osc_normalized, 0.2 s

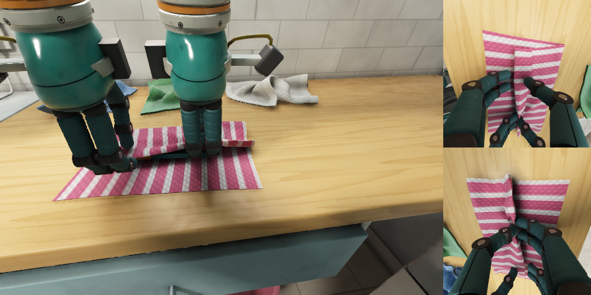R 422 -34 910, 22 -1 -98, -97 5 -22, 0, tips 0 -6 145, 12 7 147, -12 6 146. L 420 73 913, 21 -2 -98, 98 -4 21, 21, tips 0 20 146, 12 -18 146, -12 -18 147. Base. Head -11 35. Camera 195 -17 1059, 80 -16 -57, -19 -98 0

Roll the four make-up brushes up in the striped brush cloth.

[0.001, 0.001, 0.009, 0.000, 0.000, 0.000, 1.00, 0.000, 0.000, 0.000, 0.000, 0.000, 0.000, 0.000, 0.000, 0.000, 0.000, 0.000, 0.003, 0.000, 0.000, 0.000, 0.65, 0.000, 0.000, 0.000, 0.000, 0.000, 0.000, 0.000, 0.000, 0.000, 0.000, 0.000, 0.000, 0.000, 0.000]
